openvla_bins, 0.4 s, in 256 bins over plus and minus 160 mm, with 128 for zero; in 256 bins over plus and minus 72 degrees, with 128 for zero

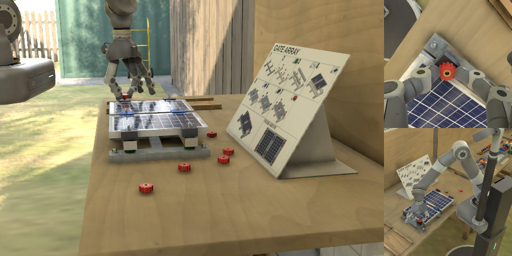R -223 -118 1476, 1 97 25, 66 -19 72, 21, tips 0 -25 175, 30 95 176, 0 20 177, -30 95 176. Base. Camera 348, -1 -97 -25

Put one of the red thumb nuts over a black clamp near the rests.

127 128 128 129 213 149 10 128 128 128 128 128 128 128 128 128 128 128 128 128 128 128
